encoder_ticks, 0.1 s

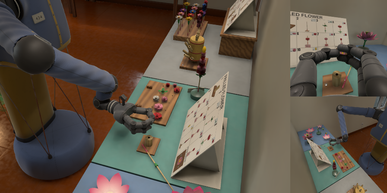R joints 101 33 -139 117 -67 -101 -70, 857 -295 134, 98 -18 1, -18 -98 0, 0, tips 0 -8 158, 15 6 160, -15 6 160. Torso joints 568. Camera 1182 -1127 981, -31 72 -62, 92 40 1
3194,2425,467,3376,1283,902,1248,0,0,-8,158,15,6,160,-15,6,160,568

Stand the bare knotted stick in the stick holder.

3195,2422,460,3373,1281,903,1257,0,0,-9,158,15,5,160,-15,5,160,568
